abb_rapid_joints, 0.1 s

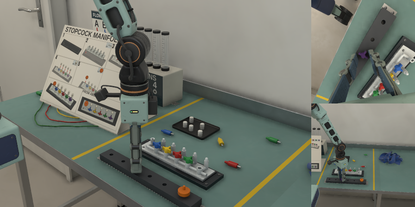R joints 14 31 -21 130 27 24 -12, 333 -198 46, -1 0 -100, 72 70 -1, 32. Torso joints 347. Base. Camera -179 -740 520, 67 62 -40, 68 -73 -1
MoveAbsJ [14.0,31.0,-21.4,129.6,26.9,24.0,-11.6], vmax, fine, tool0;
g_MoveTo 32.4;
Set_torso [347.2];
Set_base [0.0,0.0,0.0];

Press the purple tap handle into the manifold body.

MoveAbsJ [14.3,31.1,-21.2,129.7,27.1,23.7,-11.9], vmax, fine, tool0;
